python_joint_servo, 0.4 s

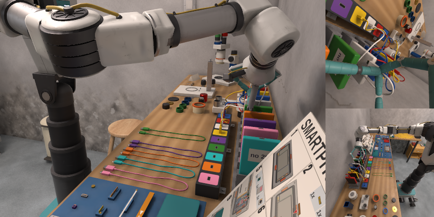R joints 77 32 -69 74 115 -70 -53, 688 -10 180, -3 76 -65, 6 65 76, 0, tips 0 -4 164, 6 2 168, -8 2 167. Torso joints 376. Base. Camera 611 -766 409, -23 90 -36, 97 25 -1
arm.servo_j([1.339, 0.567, -1.202, 1.294, 2.006, -1.226, -0.930])
arm.gripper.move(0.000)
arm.move_thumb(0.000, -0.004, 0.164)
arm.move_index(0.006, 0.002, 0.168)
arm.move_middle(-0.008, 0.002, 0.167)
torso.move(0.376)
base.move(0.000, 0.000, 0.000)

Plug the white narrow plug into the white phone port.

arm.servo_j([1.358, 0.490, -1.189, 1.166, 1.999, -1.263, -0.972])
arm.move_thumb(0.000, 0.001, 0.161)
arm.move_index(-0.007, -0.004, 0.160)
arm.move_middle(0.004, -0.002, 0.160)
